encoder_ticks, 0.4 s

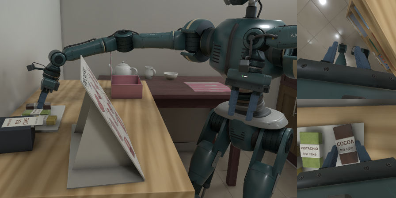R joints 86 57 -105 42 99 -54 10, 579 -614 34, 34 -16 -93, -42 -91 0, 46. L joints 115 50 -106 138 91 -79 87, 333 158 147, 20 -1 -98, 0 -100 0, 44. Torso joints 386. Base. Camera 1057 514 405, -68 -68 -28, -72 70 3
3029,2700,849,2526,3174,1432,2156,46,3356,2613,838,3621,3089,1146,3038,44,386,0,0,2048

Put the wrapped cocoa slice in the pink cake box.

3052,2725,842,2573,3153,1422,2183,43,3356,2613,838,3621,3089,1146,3038,44,386,0,0,2048
